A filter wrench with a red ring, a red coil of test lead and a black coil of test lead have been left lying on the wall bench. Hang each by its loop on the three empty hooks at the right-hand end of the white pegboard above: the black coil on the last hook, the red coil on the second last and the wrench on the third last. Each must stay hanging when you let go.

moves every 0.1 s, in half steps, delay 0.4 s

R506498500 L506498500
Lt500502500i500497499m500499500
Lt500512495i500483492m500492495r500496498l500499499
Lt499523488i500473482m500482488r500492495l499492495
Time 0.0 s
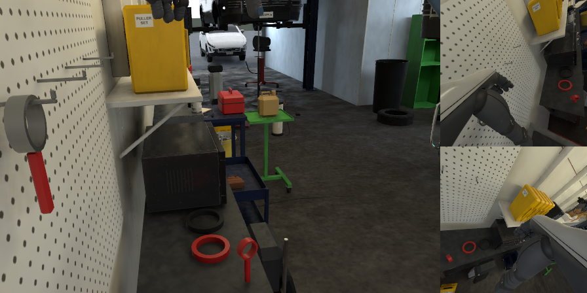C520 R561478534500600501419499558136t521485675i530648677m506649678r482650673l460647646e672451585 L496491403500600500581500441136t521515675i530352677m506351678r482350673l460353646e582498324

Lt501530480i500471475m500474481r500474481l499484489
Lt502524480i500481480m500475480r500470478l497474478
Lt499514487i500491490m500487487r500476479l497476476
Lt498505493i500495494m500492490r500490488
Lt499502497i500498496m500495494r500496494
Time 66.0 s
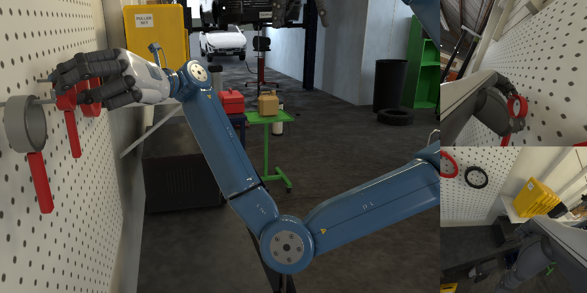C520 R561498535500600501419500558136t521485675i530648677m506649678r482650673l460647646e672471585 L426526416410528467488556582061t522476677i534394678m509394678r485439580l469441572e535611411

hold
Lt502479497i498510499m500509498
Lt500501500i500501500m500501500
Li500499500m500499500
hold
Lt500499500i500499500m500499500
Lt500499500i500499500m500499500
Lt500504500i500495500m500495500r500500501l500500501
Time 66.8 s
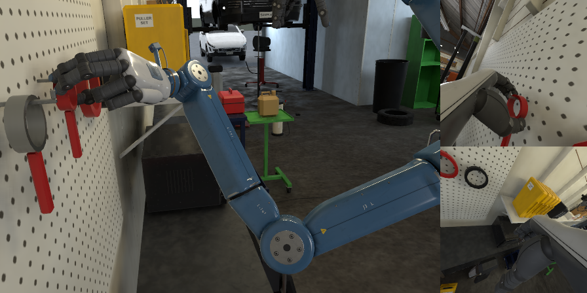C520 R561498535500600501419500558136t521485675i530648677m506649678r482650673l460647646e672471585 L426526416410528467488556582064t522478677i534393678m509394678r485439580l469441572e535611411

Lt500506500i500492500m500492500r500500504l500500504
Lt500509500i500490500m500490500r500501506l501503507
Lt500508500i499490500m500490500r501505507l501502504
Lm500493500r500503507l501502506
Lm500496500r500501506l501501506
Li500499500r500499504l501502504
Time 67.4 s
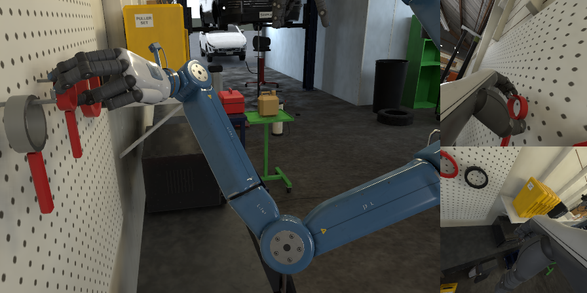C520 R561498535500600501419500558136t521485675i530648677m506649678r482650673l460647646e672471585 L426526416410528467488556582074t521482677i534387678m509387678r485439581l468441574e535611411

Lr500500503l501500502
L516496503l500500501
L536492506l500500501
L558490509e506510496
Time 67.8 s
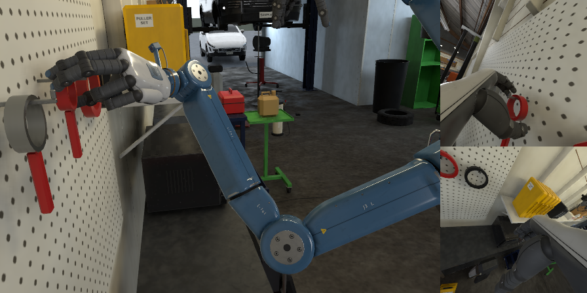C520 R561498534500600501419499558136t521485675i530648677m506649678r482650673l460647646e672471585 L426526416410528467488556582091t521490677i533377678m509377678r486443591l469444583e535611411

L576488510
L583486512
L585486512
L585486512
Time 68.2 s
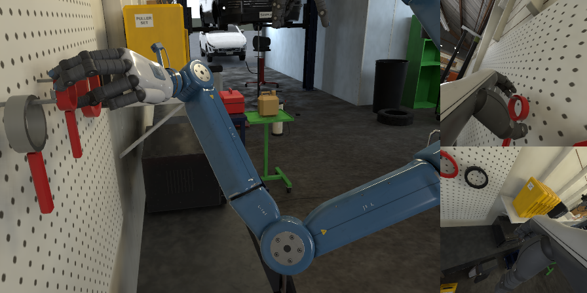C520 R561498534500600501419500558136t521485675i530648677m506649678r482650673l460647646e672471585 L430525417410528467488556582092t521490677i533377678m509377678r486443594l469445585e536613411

L583488512e504508504
L581490514
L580488512e508516534
L574488512e511522553
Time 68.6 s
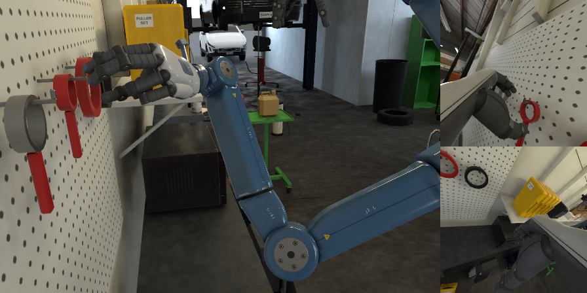C520 R561498534500600501419500558136t521485675i530648677m506649678r482650673l460647646e672470585 L444524419409527468488556582092t521490677i533377678m509377678r486443594l469445585e537615410

L560490511e511520553
L542492506e508516540
hold
hold
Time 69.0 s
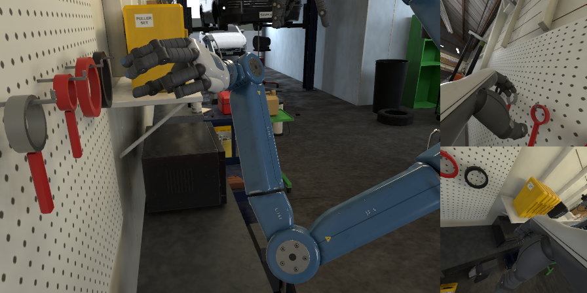C520 R561498534500600501419500558136t521485675i530648677m506649678r482650673l460647646e672470584 L462522422409528468488556582092t521490677i533377678m509377678r486443594l469445585e539619415

hold
hold
hold
L508496502
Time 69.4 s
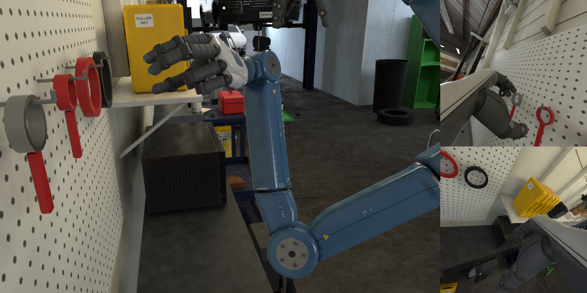C520 R561498535500600501419500558136t521485675i530648677m506649678r482650673l460647646e672471584 L469521423410528468488556582092t521490677i533377678m509377678r486443594l469445585e540621420

hold
hold
hold
hold
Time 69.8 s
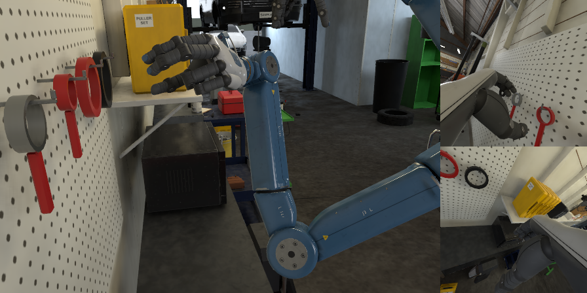C520 R561498534500600501419500558136t521485675i530648677m506649678r482650673l460647646e672471584 L468521422410528467488556582092t521490677i533377678m509377678r486443594l469445585e540621420

hold
hold
hold
hold
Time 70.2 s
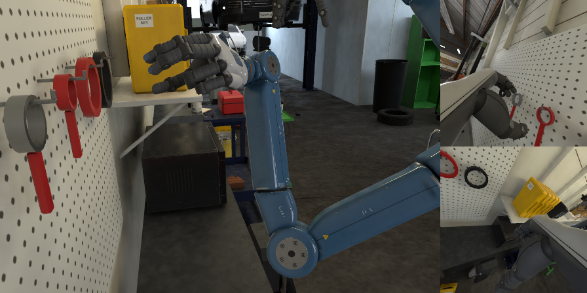C520 R561498535500600501419499558136t521485675i530648677m506649678r482650673l460647646e672471584 L468521423410528467488556582092t521490677i533377678m509377678r486443594l469445585e540621420

hold
hold
hold
hold
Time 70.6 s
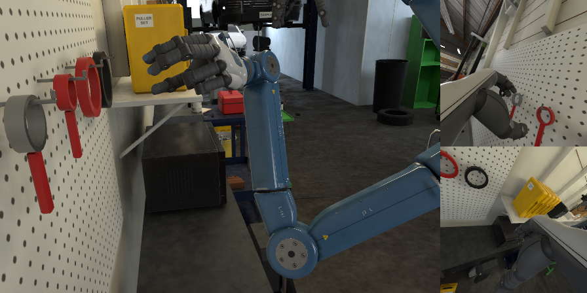C520 R561498534500600501419500558136t521485675i530648677m506649678r482650673l460647646e672471584 L468521422410528467488556582092t521490677i533377678m509377678r486443594l469445585e540621420

hold
hold
hold
hold
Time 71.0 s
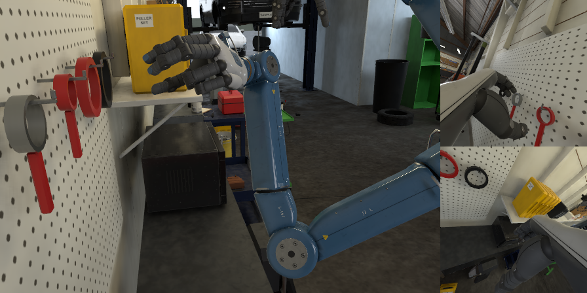C520 R561498535500600501419499558136t521485675i530648677m506649678r482650673l460647646e672471584 L468521423410528467488556582092t521490677i533377678m509377678r486443594l469445585e540621420

done
